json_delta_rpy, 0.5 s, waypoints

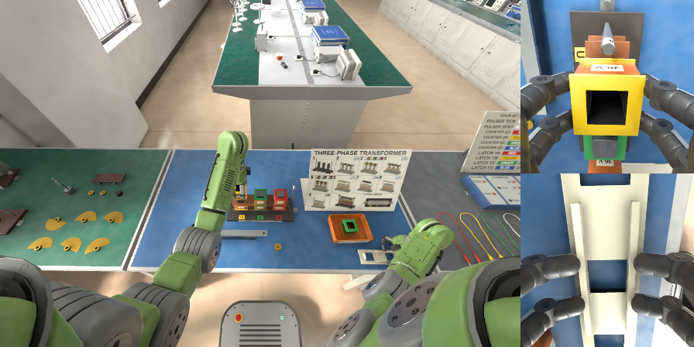R 329 -532 828, 0 0 -100, -100 1 0, 37, tips 18 -27 131, 18 27 130, -18 27 130, -18 -26 130. L 547 83 1000, 0 0 -100, 100 -2 0, 45, tips 18 30 146, 18 -31 146, -18 -31 146, -18 30 146. Base. Head 0 52. Camera 109 -1 1669, 61 0 -79, 0 -100 0

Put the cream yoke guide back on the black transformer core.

{"right": {"position": {"x": 6.6, "y": 16.6, "z": 96.9}, "grip": 0.18, "thumb": {"thumb_x": 0.0, "thumb_y": 14.7, "thumb_z": -7.3}, "index": {"index_x": 0.0, "index_y": -20.9, "index_z": -9.2}, "middle": {"middle_x": 0.0, "middle_y": -20.8, "middle_z": -9.2}, "ring": {"ring_x": 0.0, "ring_y": 18.9, "ring_z": -8.9}}, "left": {"position": {"x": -0.5, "y": -0.5, "z": -43.7}, "rotation": {"roll": 0.0, "pitch": 0.1, "yaw": 0.0}, "grip": 0.25, "thumb": {"thumb_x": 0.0, "thumb_y": -3.0, "thumb_z": -1.0}, "index": {"index_x": 0.0, "index_y": 5.0, "index_z": -1.0}, "middle": {"middle_x": 0.0, "middle_y": 5.0, "middle_z": -1.0}, "ring": {"ring_x": 0.0, "ring_y": -4.5, "ring_z": -1.0}}}
